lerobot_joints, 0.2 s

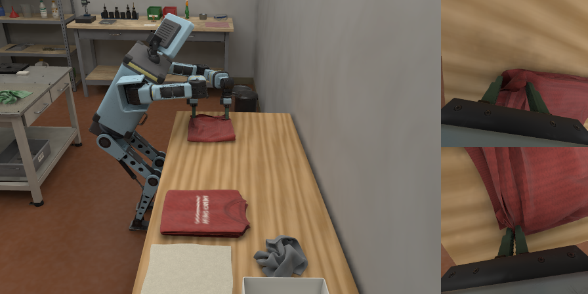R joints 128 4 -103 109 -85 88 -79, 361 9 32, 0 -21 -98, 5 -98 21, 6. L joints 110 16 -79 80 81 -87 66, 569 24 33, 2 -16 -99, 5 -99 16, 50. Torso joints 344. Base. Camera 543 -2153 1041, 0 87 -49, 100 2 2
{"right_j1.pos": 128.4, "right_j2.pos": 3.6, "right_j3.pos": -103.0, "right_j4.pos": 109.3, "right_j5.pos": -84.6, "right_j6.pos": 87.6, "right_j7.pos": -78.8, "right_grip.pos": 6, "left_j1.pos": 110.1, "left_j2.pos": 16.0, "left_j3.pos": -79.4, "left_j4.pos": 79.9, "left_j5.pos": 81.3, "left_j6.pos": -86.7, "left_j7.pos": 65.6, "left_grip.pos": 45, "t1.pos": 344.0, "forward.pos": 0.0, "left.pos": 0.0, "turn_left.pos": 0.0}

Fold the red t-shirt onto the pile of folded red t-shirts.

{"right_j1.pos": 128.3, "right_j2.pos": 3.6, "right_j3.pos": -103.1, "right_j4.pos": 109.3, "right_j5.pos": -84.6, "right_j6.pos": 87.5, "right_j7.pos": -78.8, "right_grip.pos": 4, "left_j1.pos": 110.1, "left_j2.pos": 16.1, "left_j3.pos": -79.5, "left_j4.pos": 80.0, "left_j5.pos": 81.4, "left_j6.pos": -86.7, "left_j7.pos": 65.5, "left_grip.pos": 45, "t1.pos": 344.0, "forward.pos": 0.0, "left.pos": 0.2, "turn_left.pos": 0.0}
